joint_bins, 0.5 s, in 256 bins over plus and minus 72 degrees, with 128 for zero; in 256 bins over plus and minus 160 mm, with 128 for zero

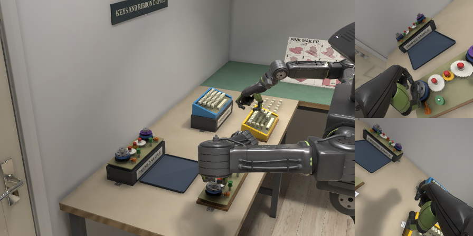R joints 98 90 -96 119 71 -60 34, 434 -399 1000, 1 -1 -100, 100 1 1, 18, tips 17 24 107, 17 71 108, 6 44 74, -10 40 66, -22 39 59. L joints 89 24 -109 118 42 -81 107, 437 38 889, 0 -1 -100, -100 -4 0, 10, tips 18 -29 106, 18 -63 108, 6 -43 71, -10 -40 63, -21 -39 57. Torso joints 428. Base. Camera 66 1184 1687, 37 -83 -41, -91 -41 0

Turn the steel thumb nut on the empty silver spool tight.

128 128 128 128 129 127 127 50 128 128 128 128 128 128 128 128 128 128 128 128 128 128 128 150 141 103 119 156 213 31 0 128 127 127 128 129 128 128 128 124 128 128 125 128 128 126 125 128 128 128
